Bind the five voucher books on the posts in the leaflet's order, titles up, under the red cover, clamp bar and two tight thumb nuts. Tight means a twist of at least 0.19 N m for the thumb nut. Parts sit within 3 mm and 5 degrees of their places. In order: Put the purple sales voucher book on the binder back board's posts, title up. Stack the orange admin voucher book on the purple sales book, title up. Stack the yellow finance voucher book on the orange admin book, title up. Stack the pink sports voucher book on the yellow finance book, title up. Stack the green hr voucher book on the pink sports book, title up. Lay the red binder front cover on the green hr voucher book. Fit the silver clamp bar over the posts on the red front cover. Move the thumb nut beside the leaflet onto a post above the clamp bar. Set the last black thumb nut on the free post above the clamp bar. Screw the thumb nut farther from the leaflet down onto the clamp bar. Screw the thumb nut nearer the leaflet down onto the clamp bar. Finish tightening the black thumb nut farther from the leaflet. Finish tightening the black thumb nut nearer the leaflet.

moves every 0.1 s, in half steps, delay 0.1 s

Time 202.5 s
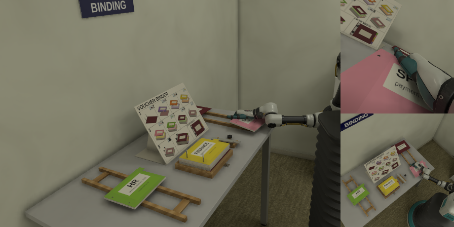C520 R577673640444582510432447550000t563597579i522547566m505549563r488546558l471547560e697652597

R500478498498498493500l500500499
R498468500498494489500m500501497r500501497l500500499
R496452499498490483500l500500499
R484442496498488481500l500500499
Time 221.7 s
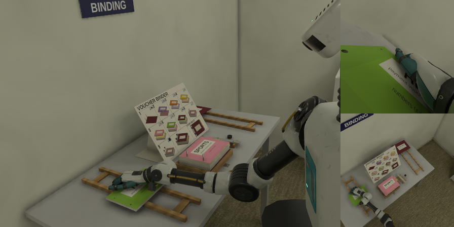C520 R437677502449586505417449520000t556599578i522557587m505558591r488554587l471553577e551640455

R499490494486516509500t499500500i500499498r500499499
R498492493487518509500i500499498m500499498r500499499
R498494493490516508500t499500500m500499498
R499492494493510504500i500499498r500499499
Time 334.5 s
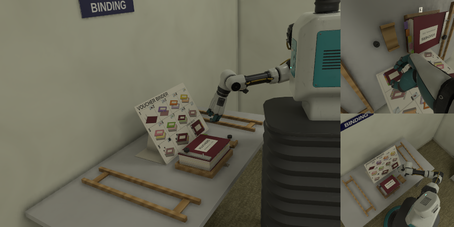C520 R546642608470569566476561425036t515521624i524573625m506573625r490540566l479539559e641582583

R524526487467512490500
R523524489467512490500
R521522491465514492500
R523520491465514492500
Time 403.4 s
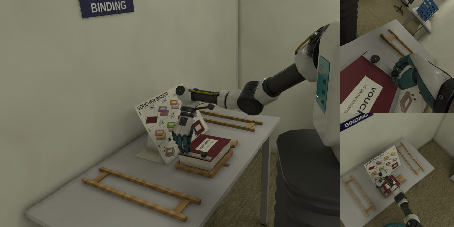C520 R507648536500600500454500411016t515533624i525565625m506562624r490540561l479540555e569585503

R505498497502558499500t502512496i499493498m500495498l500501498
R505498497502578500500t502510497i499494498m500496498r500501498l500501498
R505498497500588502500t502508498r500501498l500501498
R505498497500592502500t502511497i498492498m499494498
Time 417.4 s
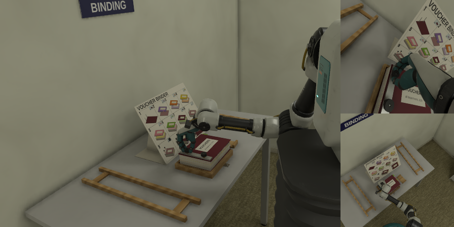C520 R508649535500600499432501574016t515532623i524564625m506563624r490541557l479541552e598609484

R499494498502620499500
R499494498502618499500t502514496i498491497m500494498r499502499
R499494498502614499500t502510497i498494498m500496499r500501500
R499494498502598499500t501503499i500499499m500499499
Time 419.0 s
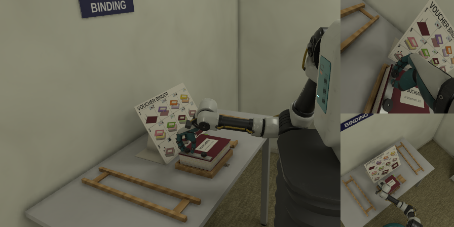C520 R508649535501600501418501557030t515524625i524570625m506569625r490539563l479539556e600607489

R500494500498408501500r500500502l500500502
R498496501498412501500
R500496502498412500500r500501501
R500496502498410500500l500500501
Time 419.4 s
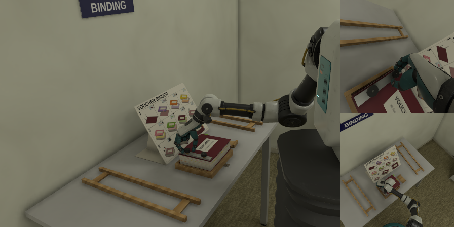C520 R508649535501600501400501495031t515524625i524570625m506569625r490539565l479539559e602599501

R498494500498410500500
R496494499498410501500
R497494497498412501500t500506500i500497501m500495500
R499494496498428500500
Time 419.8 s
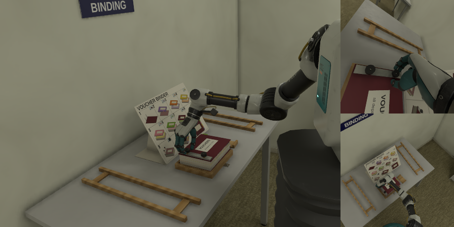C520 R507649536501600501423501436031t515524625i524570625m506569625r491540566l479539560e586592504

R499494494498448500500t500506500i500495500m500495500
R503494495500472498500t500503499i500497499m500499499
Rt501511497i499493498m500495498r500500499l500500498
R503496497500498500500t502515495i499492498m500493497r500500497l501500497
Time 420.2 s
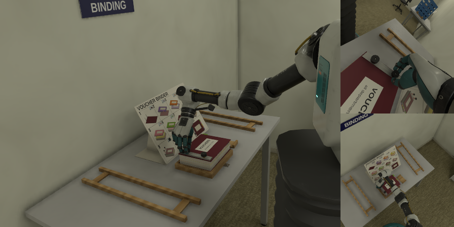C520 R507649536500600500453500412020t515530625i524566626m506564625r491540566l478539560e570586503

Rt502519493i499490497m500490496
Rt502519493i499490497m500490496r500500497l501501497
R503494497t502518494r499500497
R503494497l500500498
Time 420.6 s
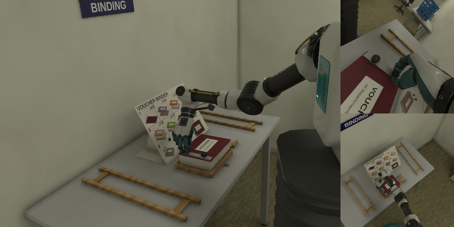C520 R507649536500600500454500411016t515533624i524565625m506563625r491540563l479539556e569585503

R503494497500508500500t502517495m500492497r500500497l500500498
R503494497500522500500t501516495i498492498l500500498
R504494499502542500500t501515495m500493497r500501497l500501498
R504494499502566500500t502513496i499493499m500493498l500501498
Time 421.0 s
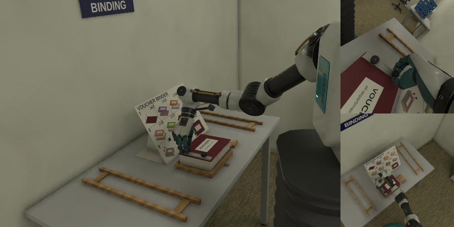C520 R507649536500600500448500414017t515532624i524564625m506563625r490540559l479540554e572587503

R505494497502584500500t502511497i499494498m500494498
R503494497500590500500t501510497r500501499l500501499
R503496497500590502500t501508498i499495498m499495498l500501499
R503496497501588502500i499495499r500501499
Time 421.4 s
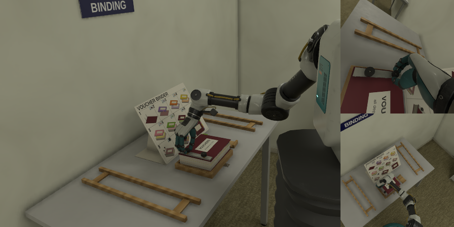C520 R507649535501600500412501453017t514532624i524565625m507564625r490541557l478541552e593594504

R501494496501590502500t502509498m500494498r499501499
R501494496501588502500
R501496496502590500500
R501496496502596500500t502508498m500495498r500501500
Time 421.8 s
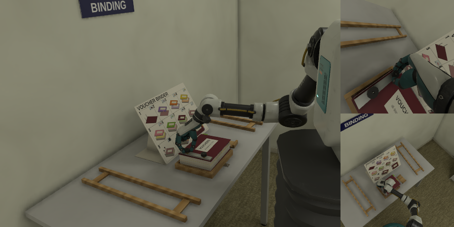C520 R508649535500600500401500514018t514532624i524565625m506564625r490542556l478542551e604601499

R499496496502604500500t502505498i499496499m499496498
R499496496502612499500t502504499
R499496498502616499500i499497499l501500501
R499494498502618499500t501507498i499495499m500495499r500500501
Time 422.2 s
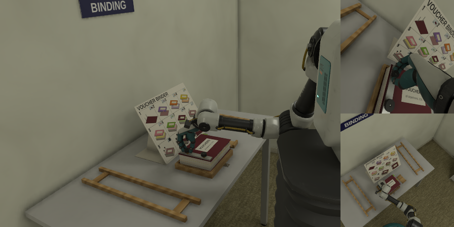C520 R508649535500600499434500575018t515531624i524565626m506564625r490543556l478542551e597610484

R499494498502618499500t501511497i499494498m500495498
R499496498502620499500r500500499
R499494498502614499500t501507498i500497499m500497499r500500499l500500499
R499494498500598498500t501502500i500500501m500499500l500500499
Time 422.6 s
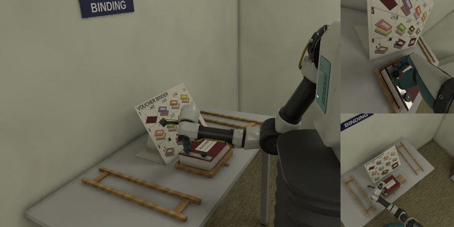C520 R507649535499600500512501599017t515531624i524564625m506563625r490543557l479542552e577609473

R500494498500566498500t501498500i500502500m500502500l500500501
R500494498500506498500t501496500i500504500m500504500l500500501
R502494499500450498500t501495500i500506500m500505500
R505496497500410498500i500504500
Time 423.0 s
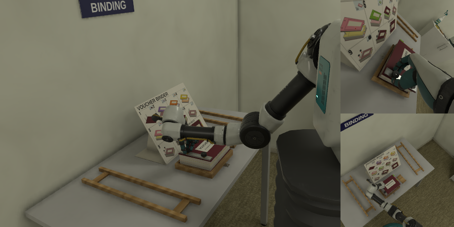C520 R507649535500600500552500585022t515529624i524566625m506565625r490543556l478542552e565603473

R505496497500392500500i500501500r500499503l500500501
R504496499500384500500r500499504l501497503
R502496499500382500500t500499500l501498503
R502496499500382500500r500497504
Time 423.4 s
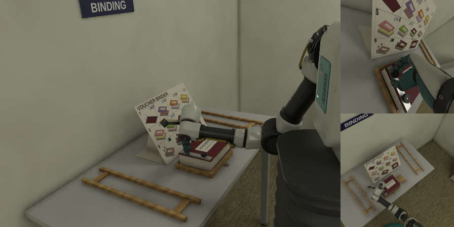C520 R507648535501600500484500599029t515525624i524570625m506569625r490542559l478541553e583611475

R500496500500384500500r500498504l500500502
R500496500500388502500
R500496500498396501500r500500502l500500502
R502496500498404501500r500500502
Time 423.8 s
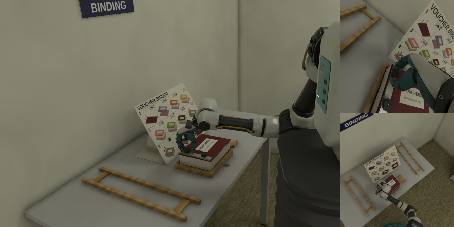C520 R508648535501600501417500555030t515525624i524569625m506569625r490540563l478540556e601607489

R500496500498410501500l501500502
R500496502498412500500
R498496501498412500500r500501501
R498496501498410500500l500500501
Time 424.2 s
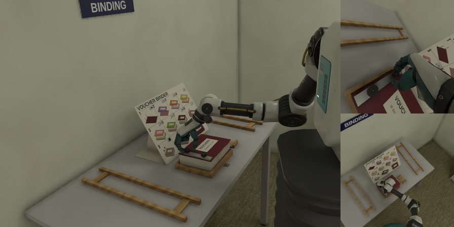C520 R508649535501600501400501493030t515525624i524569625m506569625r490540565l479539558e602598501

R500496500498410500500
R498494500498410500500
R498494500498414500500t500505500i500495500m501495500
R499494496498428500500
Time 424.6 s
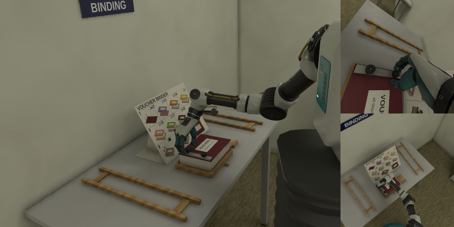C520 R508649536501600501424501435030t515524624i524569625m506569625r490540566l479539559e586592505

R499494494498452500500t500505500i500497500m500495500
R503494497500490500500t500503499i499497499m500499499
R504494499500524500500t501511497i499494498m499496498r500500498l500500498
R506496499500556498500t501517494i499491497m500494497r500500497
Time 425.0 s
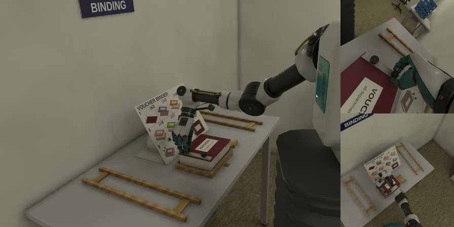C520 R507648536500600500450500414021t515529624i524566626m506564625r490540566l479539559e572587503

R505496497502578499500t502521492i498488496m499490496r500500497l501500497
R505496497502590500500t503521492i498487496m500489495r500500497
R503496495500592502500t504522492i497485495m500487495r500500497l501501498
R503494495500590502500t505521492m500488495r500500497l501501498
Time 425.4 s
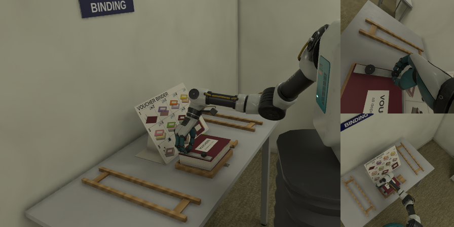C520 R507649536501600501415502447016t513533623i524565625m506563624r490540563l479540556e591594505

R501494494500590502500t505520493i498486496m499489496r500500497l500500498
R501494494501590502500t505518493i498487496m499490496l500500498
R501494494501590502500t505517494i498488497m500491497r500501497l500500498
R501494494502594500500t505516495i498489497m500493497l500501498
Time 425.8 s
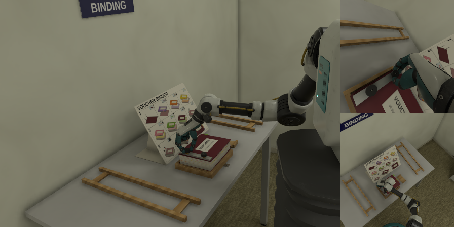C520 R508649535501600500400501507016t514533623i524565625m506562624r490540559l479540554e603600500

R499496494502600500500t504513496i498489497m500494498
R497496495502608500500t504511496i499490497r499501499l500501499
R497496495502614500500t503511497m500495498l500501499
R497496495502618500500t503511497i499491497r500501499
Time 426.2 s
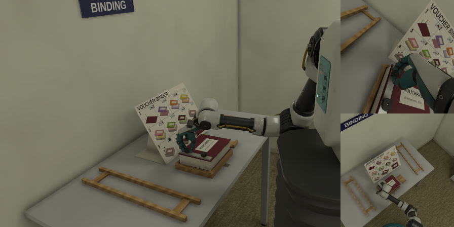C520 R508649535500600500428500570017t515532623i524565625m506562624r490541557l478541552e599609486

R497496495502620500500t503513496r500501499
R497496497502618499500
R497494497500618498500t503511497i498493498
R497494497502606499500t501505499i499497500m500499500
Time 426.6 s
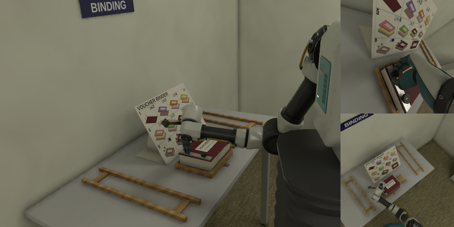C520 R508649535500600500503500600017t514531624i524564625m506562624r490542556l478542551e579610474

R496494499502584499500t500499500i500501500m500501500
R498494500502530500500t501497500i501503500m500503500
R500494498500472500500t502496500i501505500m500504500
R503496497500422500500i500504500
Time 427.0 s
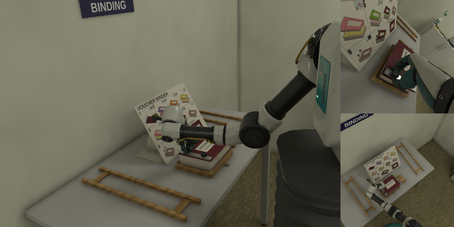C520 R507649535500600500554500584021t513529624i524566625m506564625r490542556l478542551e564603473

R505496497500396500500i500501500
R504496499500386500500t500498500i499500500m500502500r500498504l500498504
R502496499500382500500m500502500r500499504l500499503
R500496498500382500500r500500505l501498505
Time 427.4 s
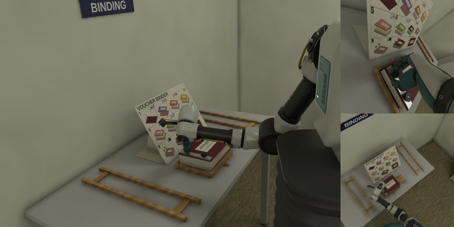C520 R507649535501600500492500600027t515526624i525569625m506567625r490542557l478541552e581610474

R502496499500382502500t500499501m501502501r500499505l500500503
R500496500500388502500r500499505l500500503
R500496500498394501500r500499503l500500502
R500494500498400501500r500500502
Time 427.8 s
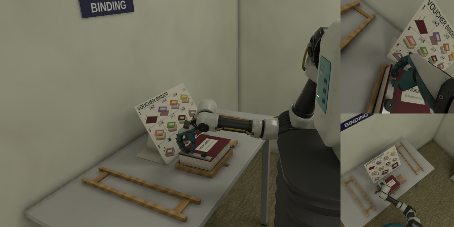C520 R508649535501600501421501562030t515525625i524569625m506569625r490540564l478540557e600608487

R500494500498406501500l500500501
R500496500498412501500
R498496501498412500500l501500501
R500496502498410500500
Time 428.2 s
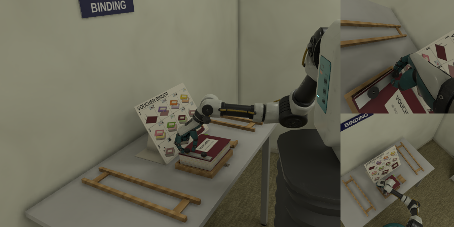C520 R508649535501600501400501499030t515525625i524569625m507570626r490540566l478540558e603599501

R498494500498410501500
R498494500498410501500l500499501
R498496500498410500500t500503500i500499500m500498500
R499496498498422500500t500506500i500495500m500494500
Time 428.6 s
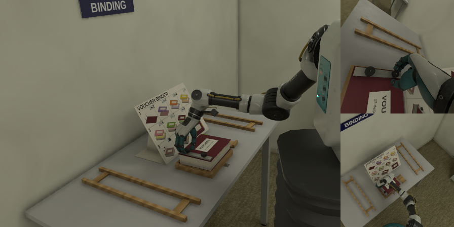C520 R508649536500600501420501440030t515525625i524569625m507570626r490540566l479540559e588593505

R499494494498442500500
R501494494500466498500i500498500m500495500
R503494497500486498500t501507498i499497499m500498498r500500499l500500499
R505494497t501510497i499496499m499497498r500500497l501500497
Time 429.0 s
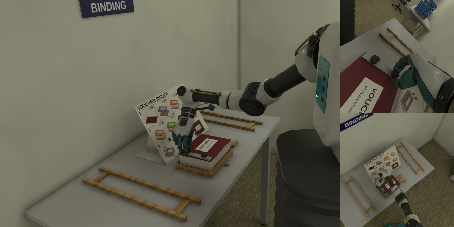C520 R507649536500600500453500412021t515530625i524566626m507564626r490540566l479539560e570586503

Rt501508497m500498498
Rt501510497i499493498m500494498r500500497l501501497
R503494497500504500500t502514496i499491498m500492498r500500497l501500497
R503494497500516500500t502518495i499489497m499490497l500500498
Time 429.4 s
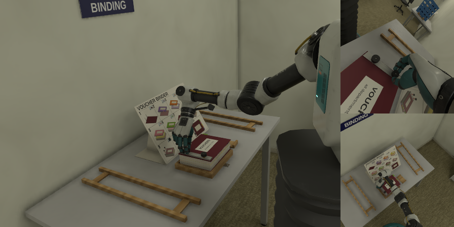C520 R507649536500600500454500411018t515532624i524566625m506564625r490540563l479539557e569585503

R505494497502534500500t502519494i499489497r500500497l500500498
R507494498502560500500t502517494i499491497m500493497l500500498
R507494498500580500500t503513496i499493498m500495498r500501497l500501498
R505496497500590500500t503508498i499495499m501497499l500501498
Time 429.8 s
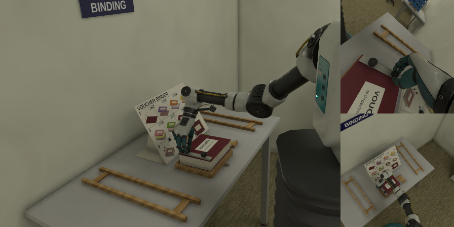C520 R507649536501600501434501425016t513533624i524565625m506563625r490540559l479540554e580590504

R503496495500590502500t504505499i498495499m500497499
R503494495501592502500t503504499i498496499r499501499l500501499
R503494495501590502500t503504499i499496499m500497499r499502499
R501496494500588502500r500501500
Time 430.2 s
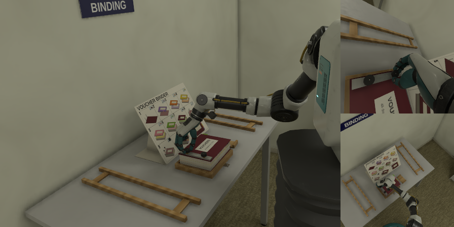C520 R508649536501600500402501478018t514532624i524566626m506564625r490541557l478541552e600596503

R501496494500590502500i499494499r500501501l500500501
R499496494502596500500
R499496496502600500500
R499496496502608500500i499496499
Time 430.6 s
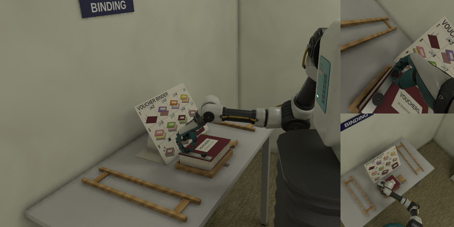C520 R508649535500600500408500540018t514532624i524566626m506564625r490542558l478541552e604604493

R499496496502614500500t502504499
R499496496502620499500m500498499r500500501l501500501
R497496497500618498500t502504499r500499501
R497496497500618498500t503504499l501499501
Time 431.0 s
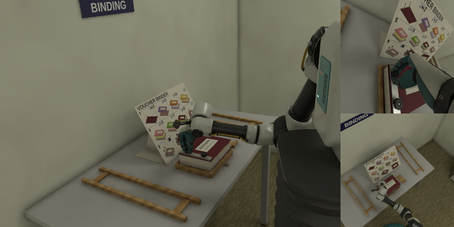C520 R508649535500600499465500594018t514531624i524566626m506563625r490542558l478541553e590611478

R497494497502616499500t503504499m500499500
R497494497502602499500t501502500i500499500l500500499
R497494497502580499500t500499500i500502500m500501500r500501499l500501499
R500494498500526498500t500498500i500504500m500503500l500501500
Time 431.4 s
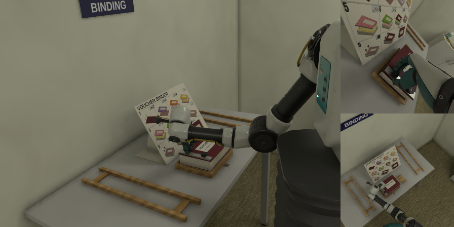C520 R507649534499600500541500591019t514530624i524565626m506563625r490541559l479540553e568605473

R503496497500466498500t500496500i500506500m500505500
R505496497500418500500t501495500i500503500m500505500r500499503l500500502
R505496497500396500500m500503500r500499505l500500503
R504494499500386500500t501498500r500500504l500498504
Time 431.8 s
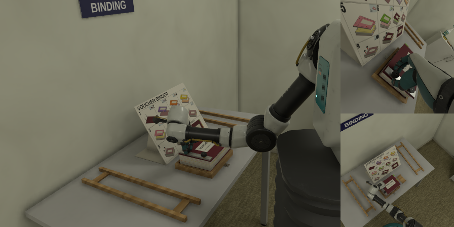C520 R507649534500600500530500595028t513526624i524570626m506569625r490542559l478541554e571607472

R502496499500382500500r500500503
R500496500500382502500t501500500r500500502l501499503
R500496500500380502500
R502496500500386502500r500499501
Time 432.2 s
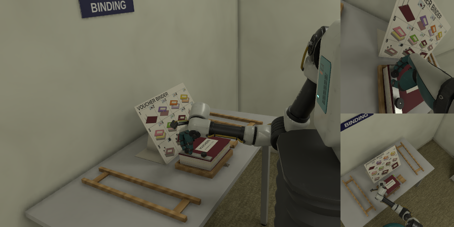C520 R508649535501600500451501587030t514524624i524570626m506570625r490541564l478539558e592611480

R502496499500392502500r500499501
R500494498500402502500r500499501
R498494500500408502500l500499501
R498496501498412501500r500500501
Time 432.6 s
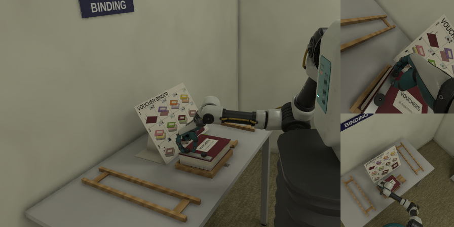C520 R508649535501600501404501529030t515524624i524570626m506570625r490540565l479540559e604603495

R498496501498414500500
R500494502498414500500
R498494500498412500500
R498494500498412500500
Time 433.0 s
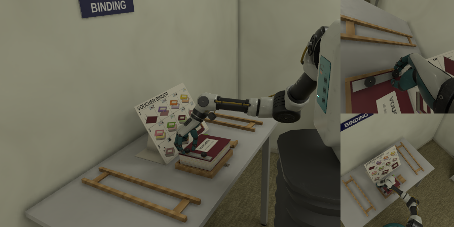C520 R508649535501600501405501468030t515524624i524570626m506570625r490540566l479539560e598596504

R499494498498410500500
R499494498498422501500
R499494496498442501500
R501496496500466500500
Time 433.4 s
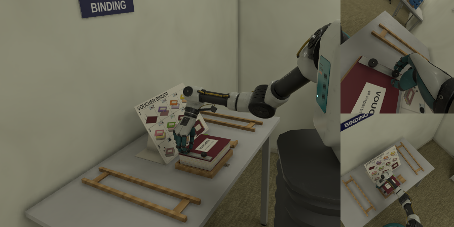C520 R507649536500600500441500419030t515524624i524570626m506570625r490540566l479539560e577589504

R503494495500484498500
hold
hold
hold
